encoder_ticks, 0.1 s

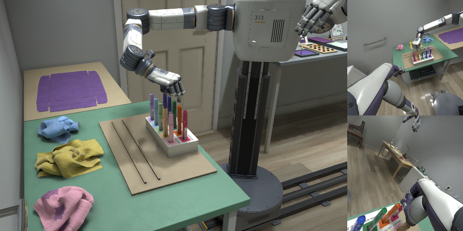R joints 83 81 -96 91 -32 65 97, 466 -359 999, 1 34 -94, 28 90 33, 0, tips 21 44 80, 17 47 124, 6 43 74, -10 40 66, -22 39 59. L joints -34 134 60 113 146 -55 5, 400 80 1254, -31 -16 -94, -60 80 6, 96, tips 15 12 123, 21 -106 124, 4 -106 125, -13 -107 122, -28 -104 102. Torso joints 727. Base. Camera 1503 -285 1456, -89 -8 -45, -9 100 0
2996,2975,952,3085,1680,2783,3154,0,21,44,80,17,47,124,6,43,74,-10,40,66,-22,39,59,1661,3568,2727,3330,3704,1423,2102,96,15,12,123,21,-106,124,4,-106,125,-13,-107,122,-28,-104,102,727,0,0,2048

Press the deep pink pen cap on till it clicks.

2996,2977,952,3088,1680,2781,3154,0,21,44,80,17,47,124,6,43,74,-10,40,67,-22,38,60,1662,3567,2726,3332,3703,1423,2102,96,15,12,123,21,-106,124,4,-106,125,-13,-107,122,-28,-104,102,727,0,0,2048
